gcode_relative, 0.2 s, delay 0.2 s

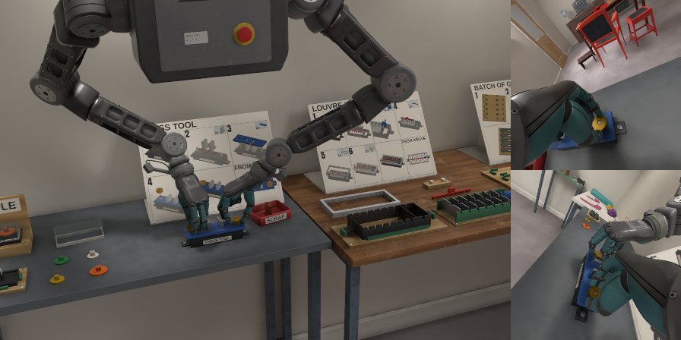R 83 -66 52, 2 11 -99, 19 98 11, 21, tips 18 29 124, 24 64 125, 6 67 126, -10 43 56. L 85 55 53, 0 -1 -100, 95 32 0, 20, tips 10 -29 124, 24 -65 126, 6 -61 124, -10 -43 56. Base. Camera -1248 274 737, 89 -27 -37, -30 -95 -4

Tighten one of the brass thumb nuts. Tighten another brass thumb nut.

T1 G91 G1 X0.4 Y1.0 Z0.3 A0.0 B0.2 C-10.8 S6.4
T2 G91 G1 X-0.4 Y0.2 Z-0.1 A0.2 B-0.1 C-10.4 S4.6
